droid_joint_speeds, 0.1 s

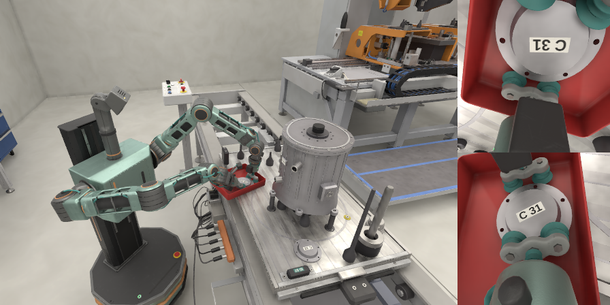R joints 105 -19 81 64 36 -9 109, 509 340 27, 16 72 -68, 97 -23 -2, 40. L joints 141 11 -27 93 -21 -50 -116, 535 434 6, -4 -11 -99, -97 24 1, 40. Torso joints 444. Camera 994 -561 830, -45 73 -51, 86 52 -1

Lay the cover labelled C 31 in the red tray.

[0.14, 0.03, 0.09, 0.03, 0.08, -0.06, 0.05, 0.00, 0.15, -0.04, -0.03, 0.01, -0.02, -0.14, 0.03, 0.00, 0.001]
